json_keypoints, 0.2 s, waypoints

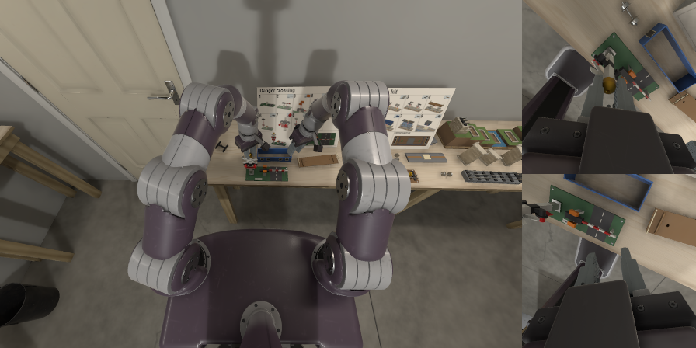R 517 -139 180, 0 24 -97, 51 -83 -21, 33. L 507 48 169, 1 1 -100, 58 -82 0, 19. Base. Head 0 60. Camera 10 0 871, 49 0 -87, 0 -100 0
{"right": {"points": [518.0, -168.3, 296.2, 504.0, -117.1, 185.4, 531.0, -161.3, 174.2]}, "left": {"points": [505.7, 46.3, 288.5, 517.8, 31.7, 168.5, 495.4, 63.4, 168.6]}, "base": [0.0, 0.0, 0.000], "head": [0.001, 1.051]}

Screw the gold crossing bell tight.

{"right": {"points": [518.5, -168.7, 295.9, 504.4, -117.5, 185.1, 531.4, -161.6, 174.0]}, "left": {"points": [507.0, 46.4, 288.8, 509.0, 37.4, 168.7, 506.3, 57.2, 168.8]}, "base": [-0.1, 0.0, 0.000], "head": [0.003, 1.048]}
